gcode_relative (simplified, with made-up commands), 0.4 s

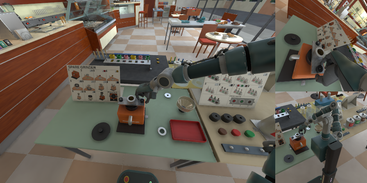R 482 11 200, -2 0 -100, 43 90 -1, 21, tips 15 22 124, 15 73 125, 6 43 74, -10 40 66, -22 39 59. Base. Head 6 46. Camera 134 5 635, 69 7 -72, 10 -99 0

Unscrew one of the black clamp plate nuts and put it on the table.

G91 G1 X0.8 Y-1.1 Z-0.2 A-0.3 B-0.1 C-10.5 S21.4
